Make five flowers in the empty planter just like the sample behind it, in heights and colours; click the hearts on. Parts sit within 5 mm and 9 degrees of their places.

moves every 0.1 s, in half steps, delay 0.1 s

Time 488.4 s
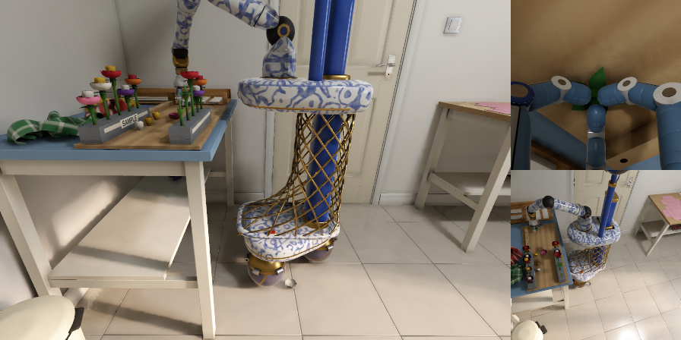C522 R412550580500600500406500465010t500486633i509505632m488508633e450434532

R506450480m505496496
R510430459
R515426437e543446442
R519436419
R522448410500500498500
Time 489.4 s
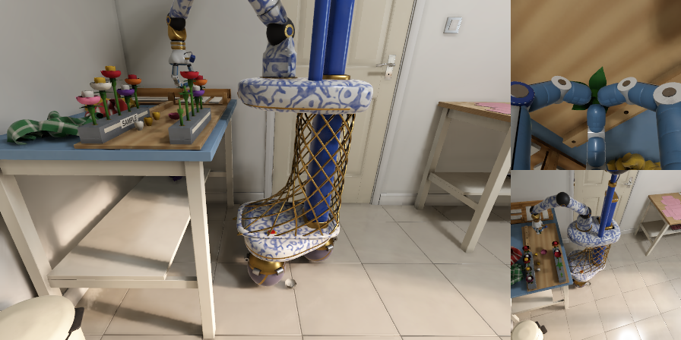C522 R421524543499600500406499465010t500486633i509505632m488507633e473411508

R525468400e562478459
R525468400e561480463
R525468398e561484467
R525470400e559486471
R525470402e554490475
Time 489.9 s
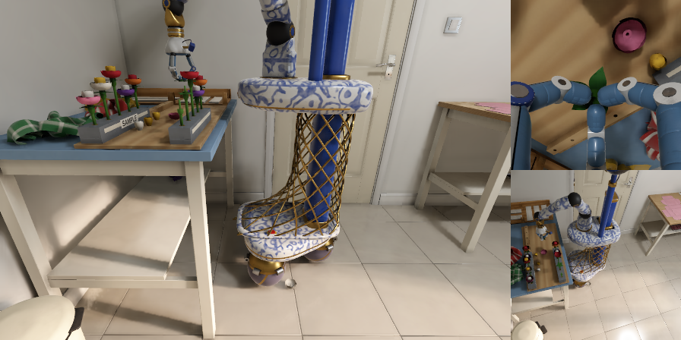C522 R428515515499600500406500465010t500486633i509505632m488507633e490405497

R523468400e552492476
R525468398498500500500e550494478
R525468400e546498480
R525468402e540502479
R525468402
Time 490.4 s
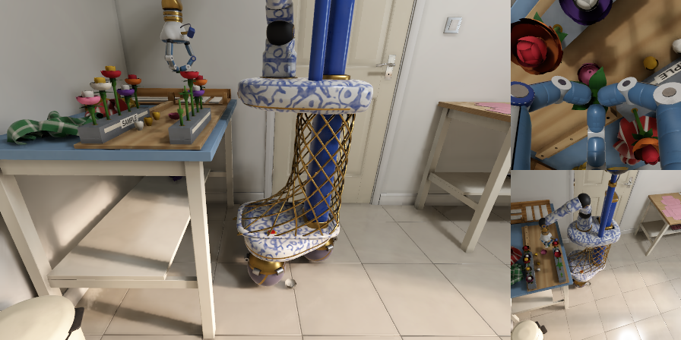C522 R433507490499600500406499466010t500486633i509505632m488507633e505404490

R525470400
R525470402i497499498
R523470402e524514476
R523468400e523518472
R525476398e517522471
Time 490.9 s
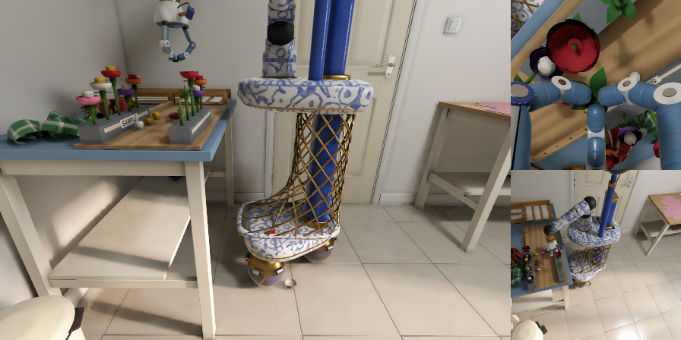C522 R441497460499600500406499466010t500486633i509506632m488507633e513406484

R527486398e511528469
R524510404e505534462
R522538410e502542458
R516556427e497544460
R512560451e497538470
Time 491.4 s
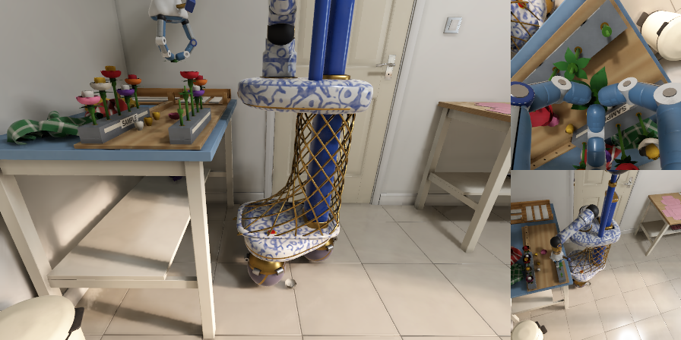C522 R447500434499600501406499466010t500486633i509506632m488507633e516415474

R506550472e498526480
R501534490
R500518498
R500508502
hold
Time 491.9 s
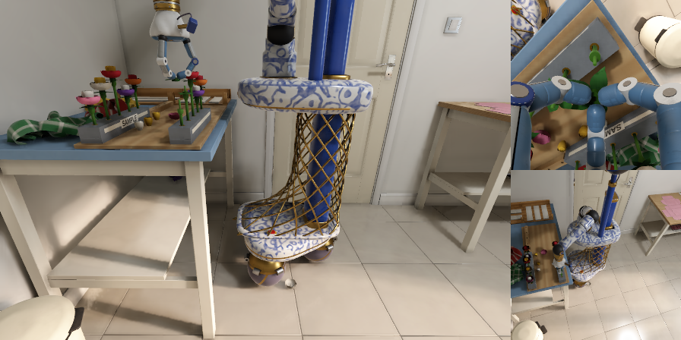C522 R448510429499600500406499465010t500486633i509506632m488507633e515422468

hold
hold
R502516496
R507532493
R509540491500500498500
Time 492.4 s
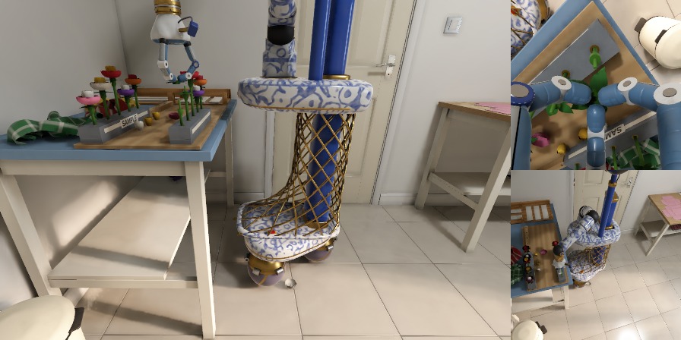C522 R449512428499600500406499465010t500486633i509506632m488507633e515422468

R509538493
R504532496
R502528498
R500532500
R500536500
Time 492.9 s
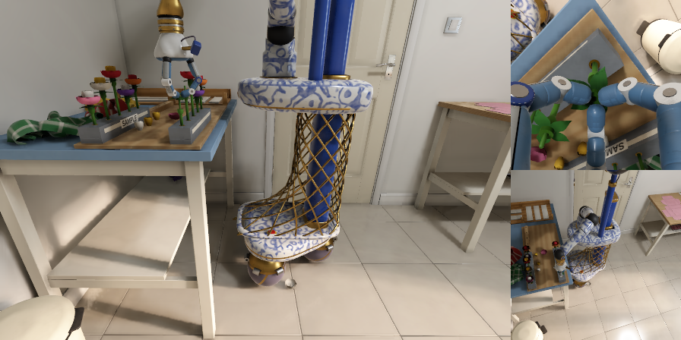C522 R450522427500600500406500465010t500486633i509506632m488507633e514426465

R500528500
R500516500e501512494
Re502506496
Rt500504497i498497498
hold
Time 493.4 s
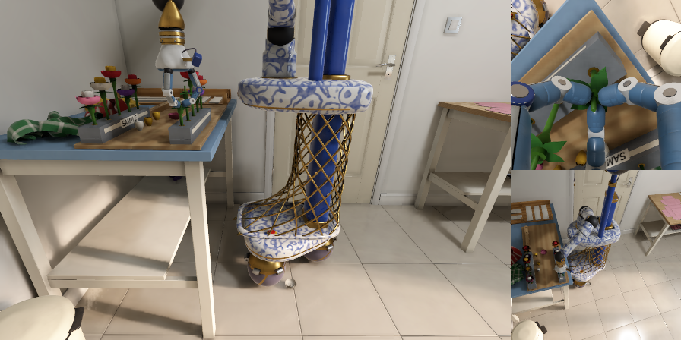C522 R450527427500600500406500465010t500486633i509506632m488507633e514429464

hold
Rt500503498i498498499m504498498
Rt500501499i499500499m501499499
Rt500499500i500501500m499500500
Rt500498500i501501500m498501500
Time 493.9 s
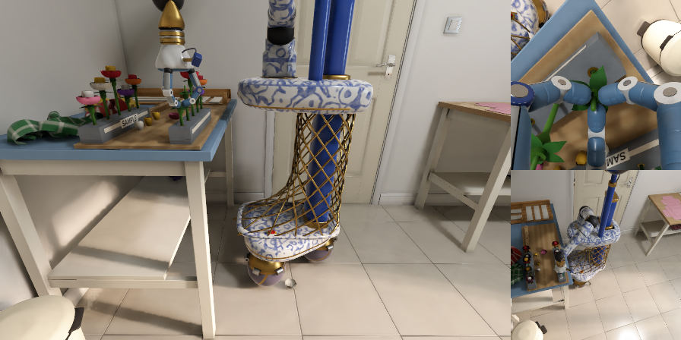C522 R450527427500600500406500465010t500486633i510506633m489507633e514429464

Rt500497500i502501500m498501500
Rt500494500i507504500m495503500
Rt500490500i511506500m491505500
Rt500486500i515508500m487507500
Rt500485504i516509505m484509506
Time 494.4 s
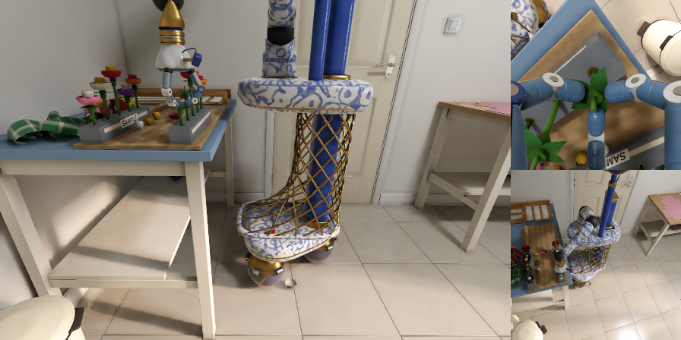C522 R450527427500600500406500465022t500480633i515509632m484510633e514429464

Rt500486508i515509509m486508509
Rt500491508
Rt500493505i505503505m493504506
Rm494504505
Rt500498501m497502502
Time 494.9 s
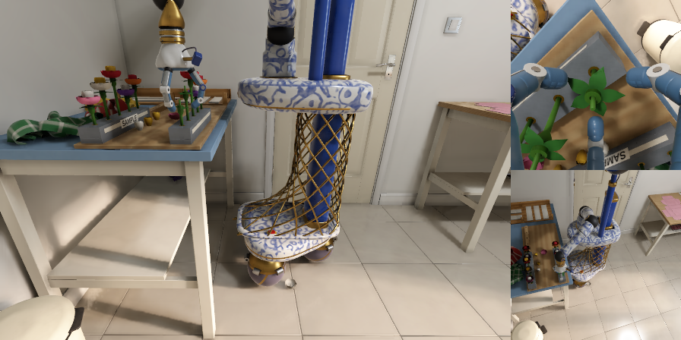C522 R450527427500600500406500465062t500461641i535520641m466519642e514429464

Rm500500499
Rt500501500m501499499
hold
Rt500499500
hold
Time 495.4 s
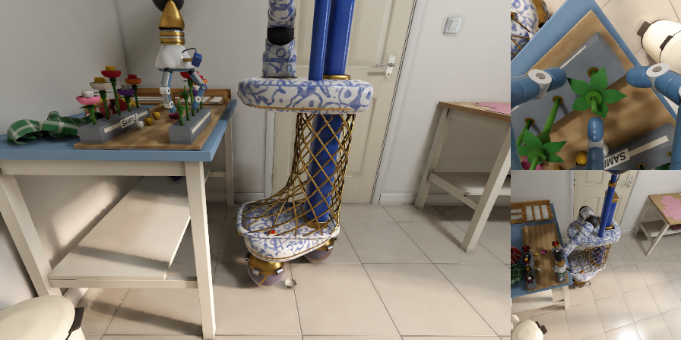C522 R450527427500600500406500465063t500461641i535520642m465520642e514429464

hold
hold
hold
R500496502
R500482502
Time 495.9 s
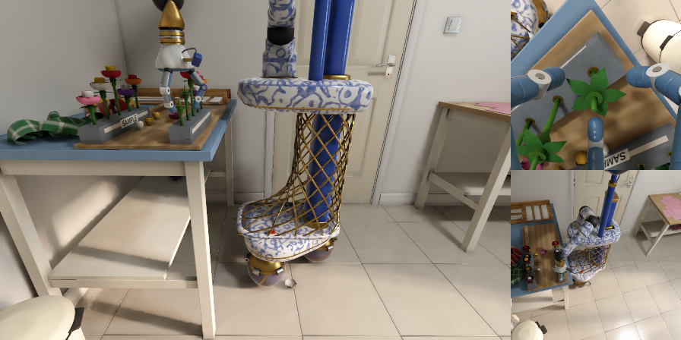C522 R450527427500600500406500465064t500460641i535520642m465520642e514429464

R500462500
R500434500
R500412504e510464523
R494404520500502500500e510460527
R487410539500504498500e505458533
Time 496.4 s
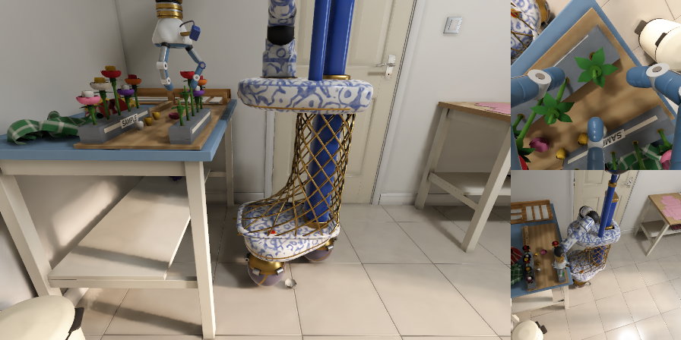C522 R450511428500600499406500465064t500460641i535520642m465520642e515423468

R476432564500504498500
R468458586502504500500
R466480595502506500500
R463494599
R461500601502504500500e482480527
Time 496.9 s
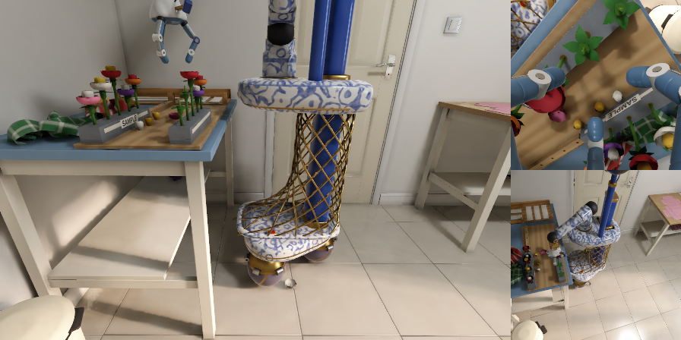C522 R443498448500600499405500470064t500460641i535520642m465520642e515411478

R463500601502506500500e482484523
R465498601502506500500e478484524
R463498601502504500500e474484526
R463500601502504500500e470488525
R463502599502506500500e468490525
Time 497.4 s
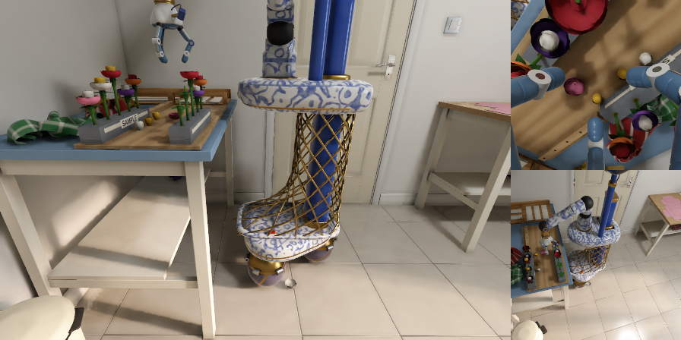C522 R433498476500600499404500474064t500460641i535520642m465520642e509406485

R465508599502506500500e464496521
R466522595502506500500e458504516
R471548580e453514506
R479574558500504500500e450526494
R487592533500506502500
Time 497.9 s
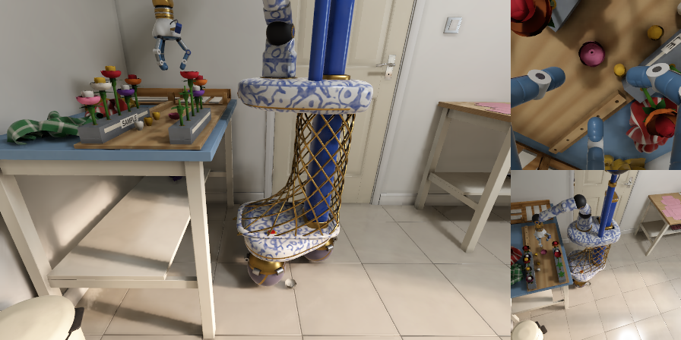C522 R424506500501600500402501478064t500460641i535520642m465520642e497406491

R495600514502506502500
R500602504
R502600500500502502500e458546480
R502580498
R502556498
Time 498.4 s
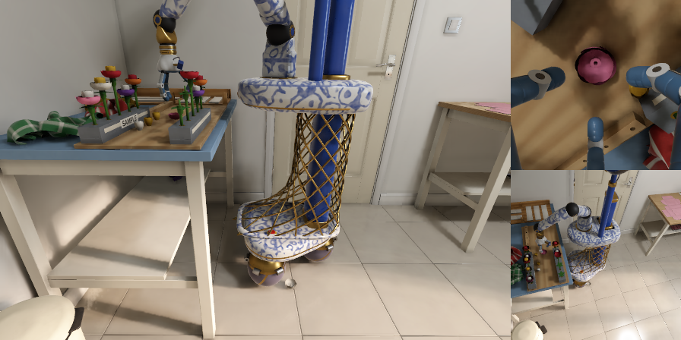C522 R423533503500600500402500482064t500460641i535520642m465520642e484417486

R502530498
R500510500
R500500500500500500500
hold
R500502500
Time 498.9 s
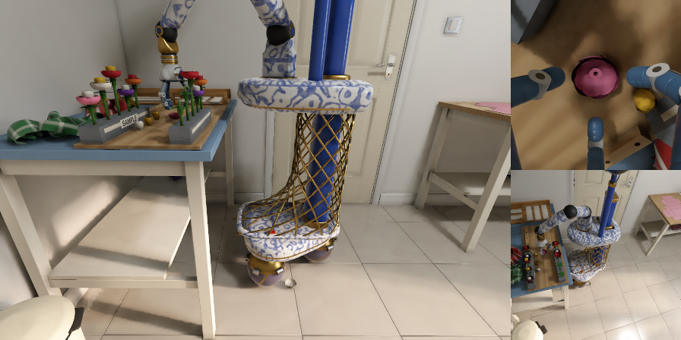C522 R423538503500600500402500482064t500460641i535520642m465520642e481421485

R500512498
R500526498
R500536498
R500536500
R500526500
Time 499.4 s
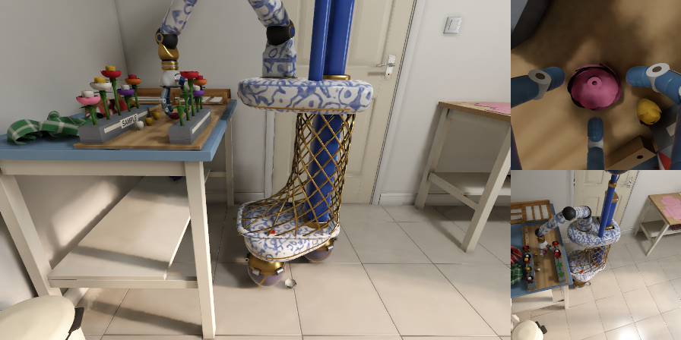C522 R423543502500600500402500482064t500460641i535520642m465520642e478424484

R500514500
hold
hold
hold
Rt500504496i496497494m505498494
Rt500506494
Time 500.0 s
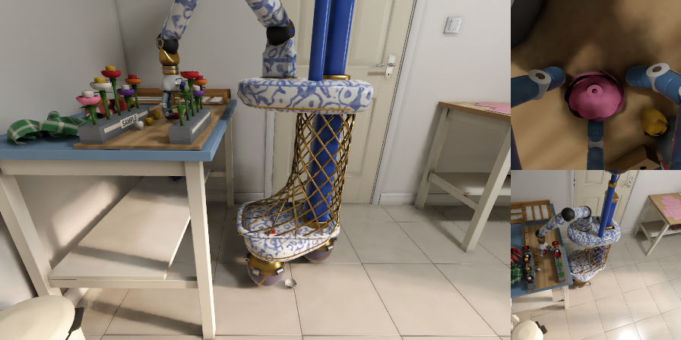C522 R423547502500600500402500482064t500460641i535520642m465520642e476426484

Ri496498494m504498494
Ri496498495m504498495
Ri496498496m504498496
Rt500501499i496498498m504497498
Rt500501500i496498499m499500500
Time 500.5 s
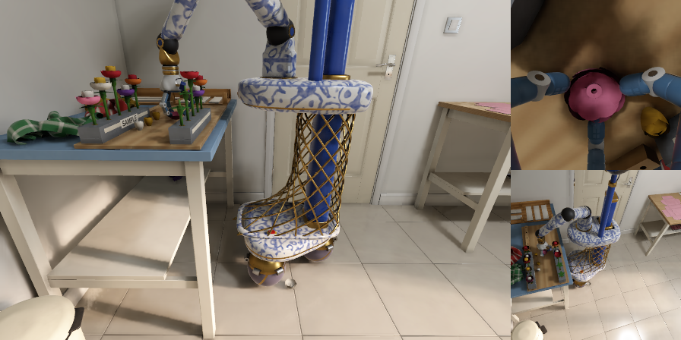C522 R423547502500600500402500482050t500465636i528516633m472517634e476426484

Rt500498503i499500500m499500500
Rt500501501i497498498m503498498
Rt500504499i496497497m506497497
R500488500t500505499i496497498m505497498
R500470500t500506496i494496498m505497498e516486497
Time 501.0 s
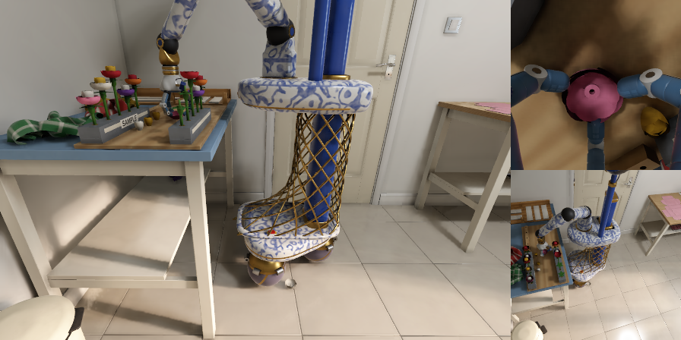C522 R423547502500600500402500482048t500465637i526515632m474515632e476426484

R500442500t500505497e530472499
R500416500m504498499e540456507
R500398498500498500500e547448514
R503392492500496500500m504497499e553448515
R508398477500494498500e555456511
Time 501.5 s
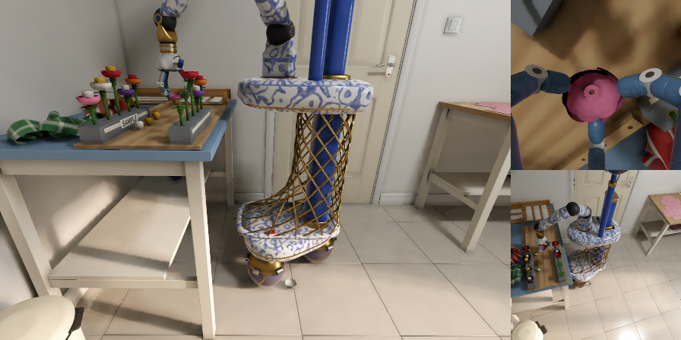C522 R423526502499600500402499481047t500466635i526515633m474516632e485416486

R514408457502494498500
R522424434502494498500
R530444414500494500500
R533462400500494500500e550496482
R535472399500494498500e542506476
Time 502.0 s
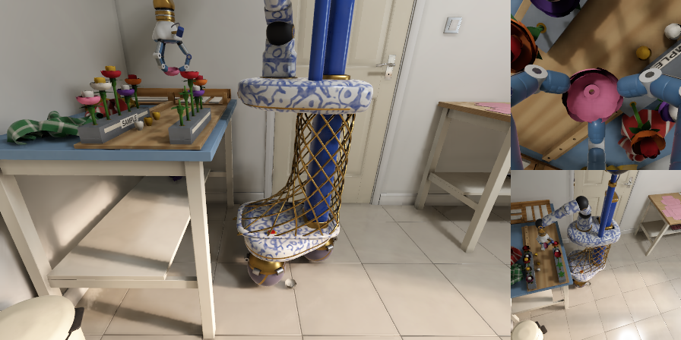C522 R428507488499600500403499476047t500466635i526515633m474516633e501407487

R535476397500494498500t500504499i493496496m504496498e538508475
R535476397500494500500e534508477
R535476397498494500500e530510479
R535476399498494500500
R535478399498494500500
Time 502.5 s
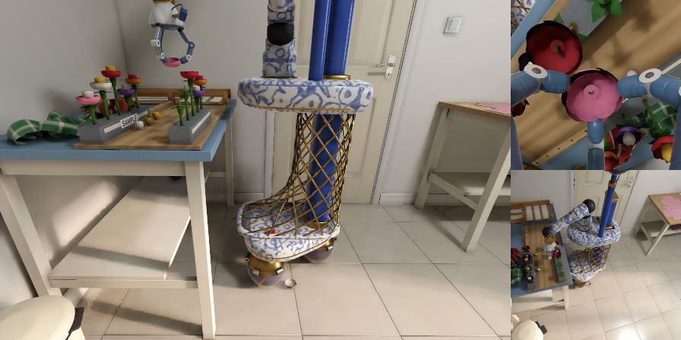C522 R437500461499600501404499471047t500465636i525515633m474515633e511409481

R535482397498494500500
R532502404500494498500e509532467
R528534414e505542460
R522558436498498500500e501540466
R511566467e498534474
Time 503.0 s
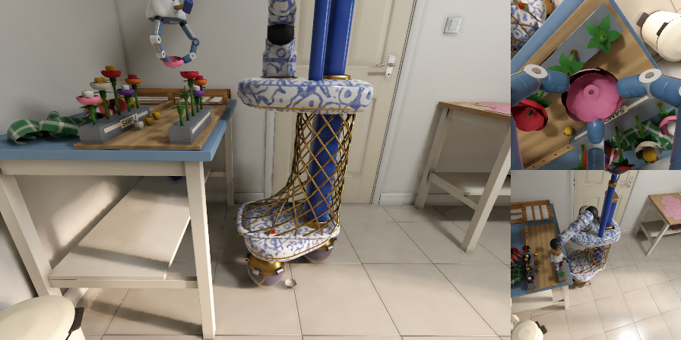C522 R447501432500600501406500466047t500465636i525515633m474515633e515417472

R503558490
R500540498498498500500
R500520500
hold
hold
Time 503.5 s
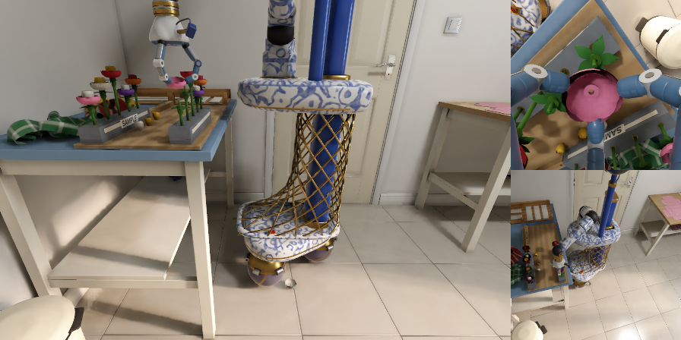C522 R448512429500600500406500465047t500465636i525515633m474515633e514423468

hold
R496492502486500499500
R492484503474500496500
R488484505472500494500
R484494503478500494500
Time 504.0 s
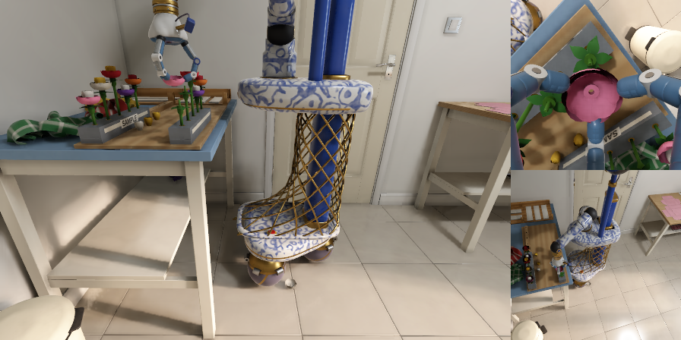C522 R446510429502599488406497465047t500465636i525515633m474515633e513419471

R488506501486500497500
R496512502494500497500
R502510502
hold
hold
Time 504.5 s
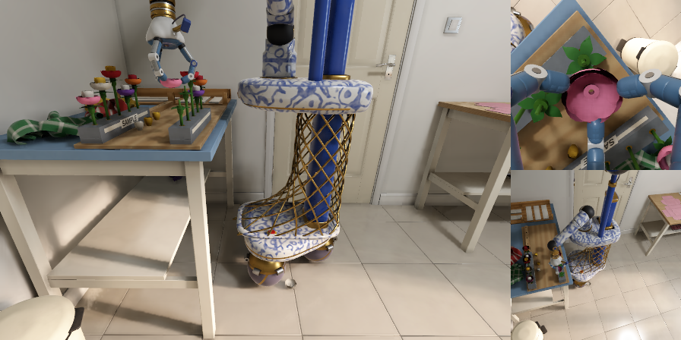C522 R445512429504598480406497465047t500465636i525515633m474515633e508416474

hold
R508508495
R519518492
R523520490
R521520490e515508489
R513524493
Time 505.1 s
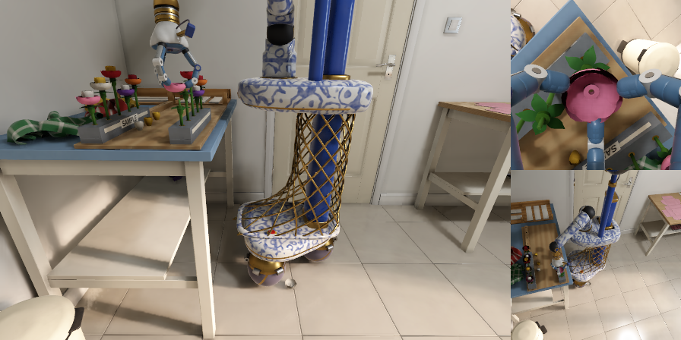C522 R448515428504598480406497465047t500465636i525515633m474515633e510417473

R504526498
R500528500
R500528500
R500518502
R500504502
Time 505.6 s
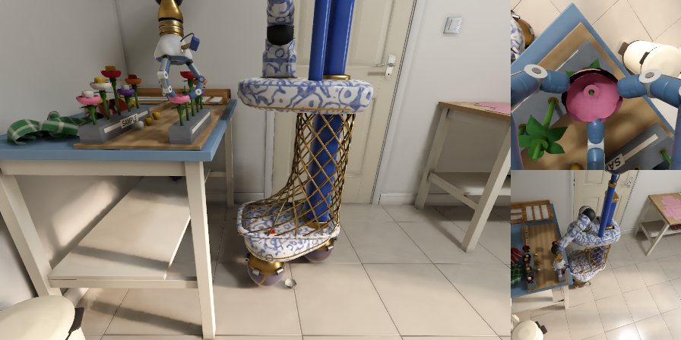C522 R450522427505598480406497465047t500465636i525515633m474515633e510420471

hold
hold
Rt500503499i495496497m504498498
Rt500501500i498499499m501499499
Rt500499501i501500500m499500500
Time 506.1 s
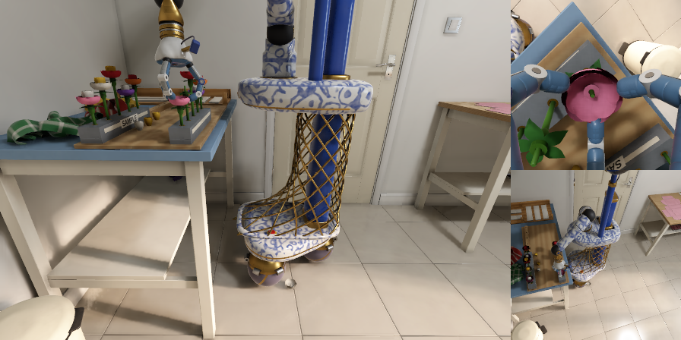C522 R450523427504598480406497465047t500465636i525515633m474515633e509420471

R500500500t500499502i501501500m499501500
Rt500499502i502501500m498501501
Rt500497503i503502501m498501502
Rt500496505i507504507m494503508
Rt500498503m495503507
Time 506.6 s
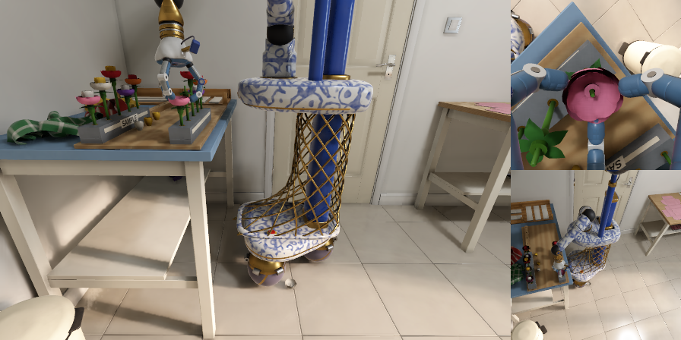C522 R450523427504598480406497465051t500463638i527516633m472516633e509420471

Rt500500501
Rt500500499
Rt500501499i500500501
hold
R500496500
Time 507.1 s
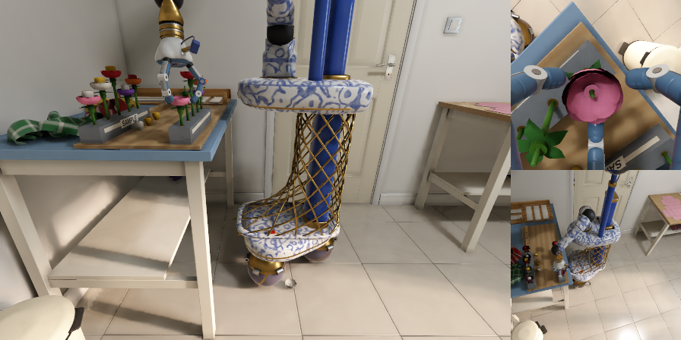C522 R450523427504598480406497465061t500461641i533520640m467519640e509420471

R500480500
R496460504500502500500
R476448520502504502500
R453448536503508506500e497484514
R431472552507514509500e488498505
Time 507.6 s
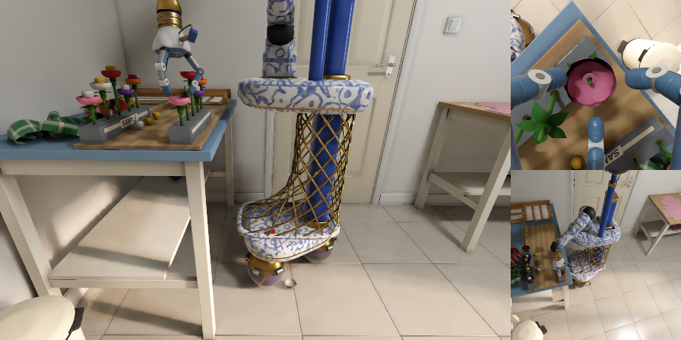C522 R447516429503598480406496467061t500462640i533519640m467519640e510417473

R420498561509520511500e478512496
R416520565509524513500
R418532563511524513500
R423546560511522513500
R427560554511522513500
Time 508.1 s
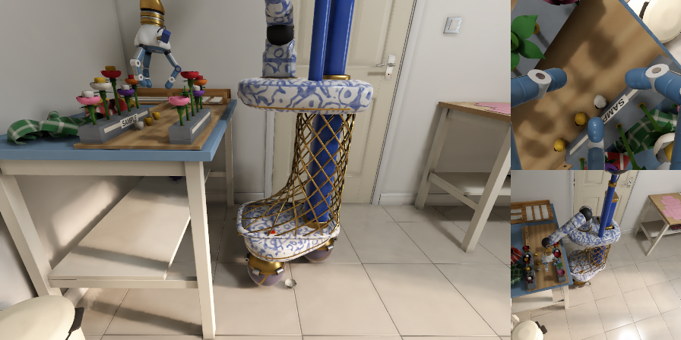C522 R426516445491599488402489484061t500462640i533519640m467519640e503420472

R440574547511520511500e468560473
R450582540509518511500e470566471
R463572529505512506500e471552481
R478554518
R489530509502502502500
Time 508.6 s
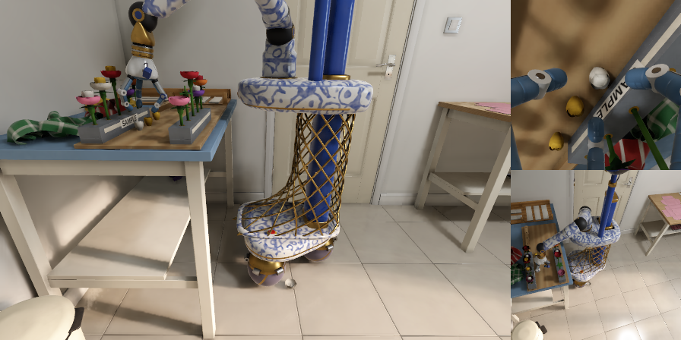C522 R411535457482598499402482499061t500462640i533519640m467519640e494435467

hold
R502500500
hold
hold
hold
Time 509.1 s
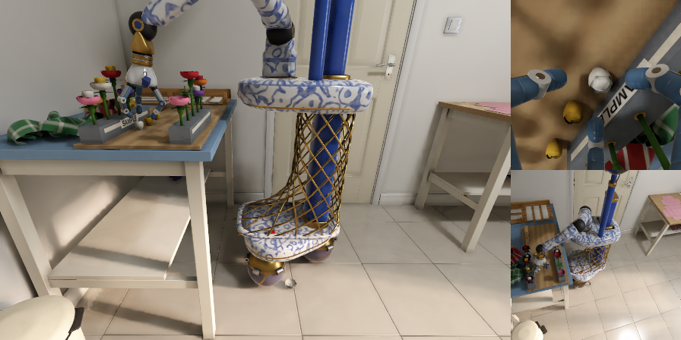C522 R409538458481598500402481500061t500462640i533519640m467519640e492437466

R496506500t500504496i495497494m505497494
R492512499t500511492i491494492m510494492
R490514499t500511493i490494493m510494493
R490512499i491495497m509495497
R490512499i495497499m505497499
R492514501t500502500i497498500
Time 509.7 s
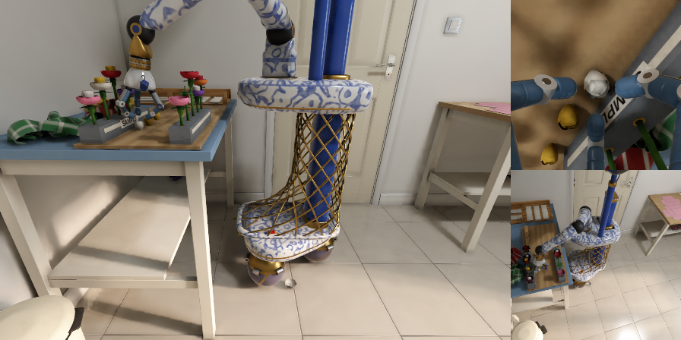C522 R407541458481598500402481500037t500473633i523513633m477513633e490440466

R494520501t500502500
R498524500t500501501
R500518500t500499500i492496496m508496496
Rt500502500i499500500m501500500
Ri501501500
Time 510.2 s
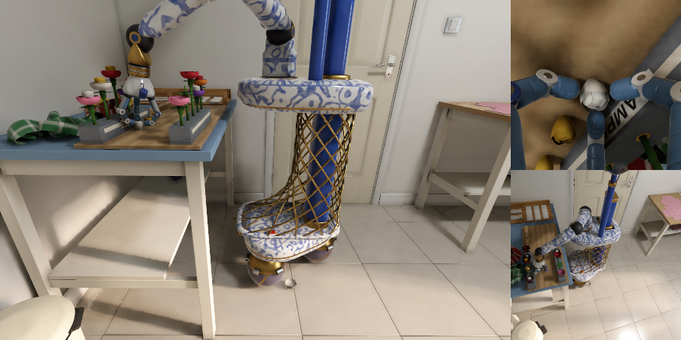C522 R406546458481598501402481500032t500475633i520511633m480512632e487443466

Rm496502502
Rt500503500i498499501m501499501
Rt500505500m504497501
Rt500506499i496498500
Rt500505500i496497500m504497500
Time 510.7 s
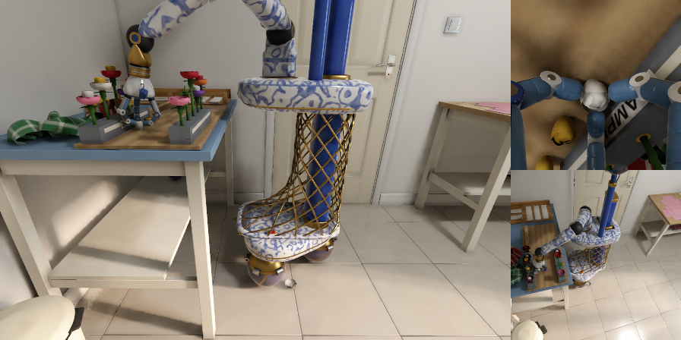C522 R406546458481598500402481500025t500479633i517510633m482510633e487443466

Rt500499500i496497500m501500500
Rt500500499i499499499m503498498
Rt500502497i496498497m506497496
Rt500505497i494497496m508496495
R502498500m507496496
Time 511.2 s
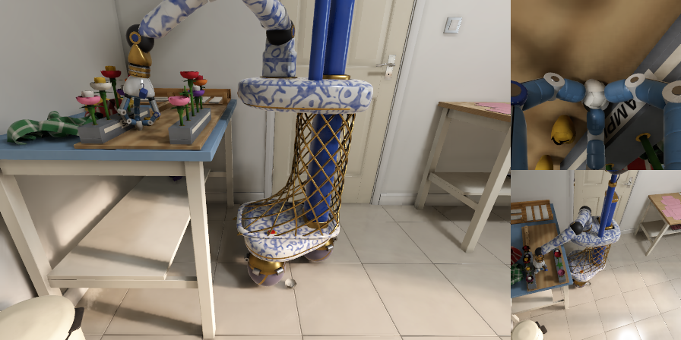C522 R406546458481598500402481500021t500481632i516509633m484509633e487443466

R504482500t500504498
R510462499
R525440492i495498497
R539424485e552450501
R548416474500500500500e562452499
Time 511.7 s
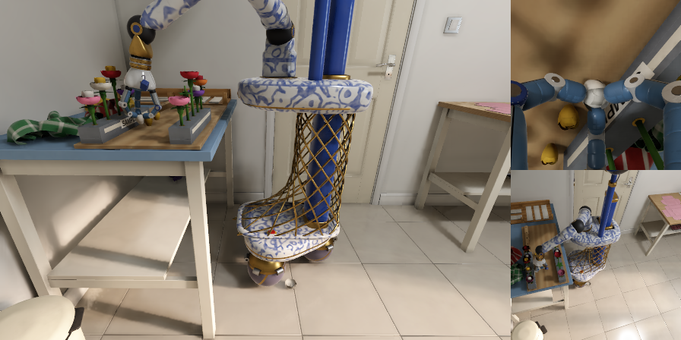C522 R409539457481598500402481500020t500481632i515508632m485509633e491437466

R553418464t500505497i494497496m506494495e564456502
R560430457i493497495e566464500
R569442450t500504499i495497497m506497497e568472498
R575456444t500499503i502501504m499502504e568480498
R579468443t500501503i501500505m501501504e568488498
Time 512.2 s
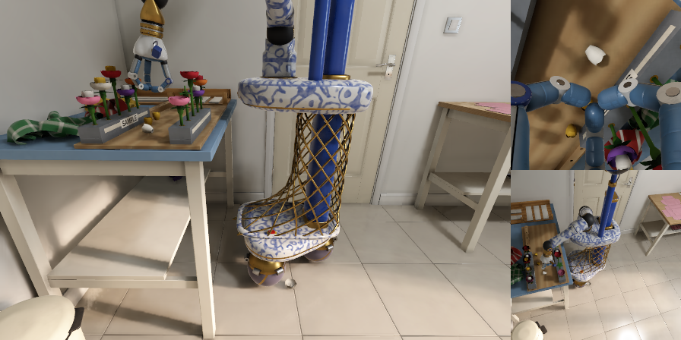C522 R422520449480598500402480500007t500486630i509506628m491504629e509426467

R581474441500498500500t500502503i500500504m501500504e566492498
R571480448t500504501i497498501m503498501
R539490471t500505500i496497500m504497500
R511498491t500505500i496497500m504498500
Rt500505500i496497500
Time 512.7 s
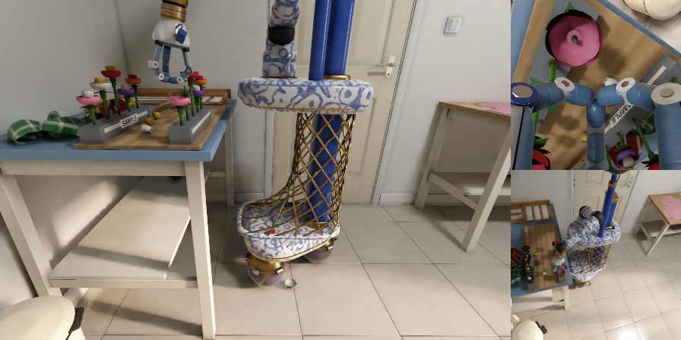C522 R442512434480598499402480499003t500489633i508505633m493504633e524423466

R498498502t500498499i502502499m497502499
R481494510t500492499i507504499m492505499
R460492521500500496500t500486499i512507499m487507499
R435504534501500490500t500485501i514508500m486508500
R418524541499500486500i510506500
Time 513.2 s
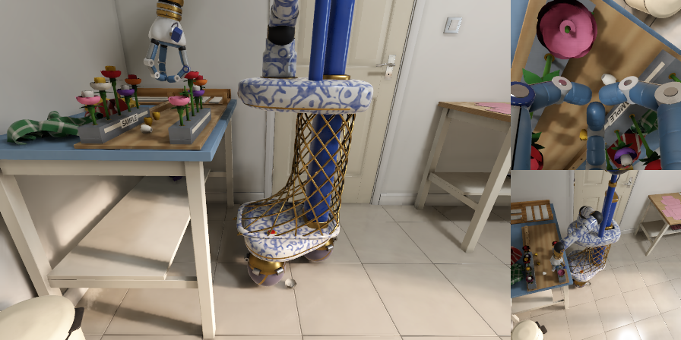C522 R438511436481598500402481499013t500484633i513507633m488507633e520423467

R420554539499500484500t500495500
R433578534499500484500e406556494
R450592526499500486500e418566493
R462594519499500486500e428564498
R473578514499500492500e448552499
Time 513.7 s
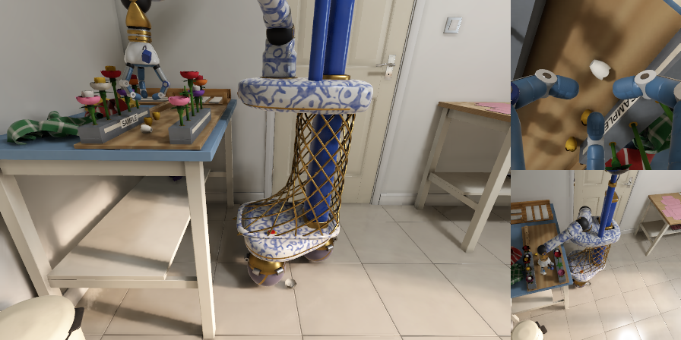C522 R420527445496600501400496499035t500474633i522513633m478513633e495435466

R483558511e470534499
R494528503498500500500e488518499
R498508502
hold
hold
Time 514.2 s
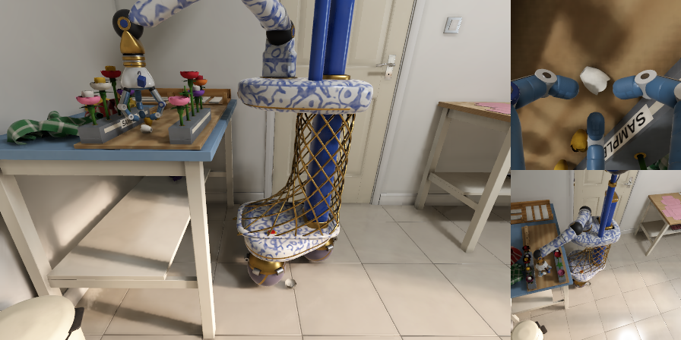C522 R416540448500600500400500499036t500474633i523513633m478513633e487444466

hold
hold
R500516500
R500530498
R500536500
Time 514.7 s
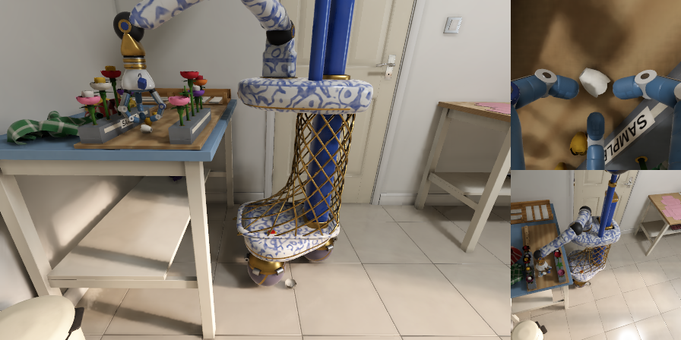C522 R416543448500600500400500499036t500474633i523513633m478513633e487444466

R502534500
R500520500
hold
hold
hold
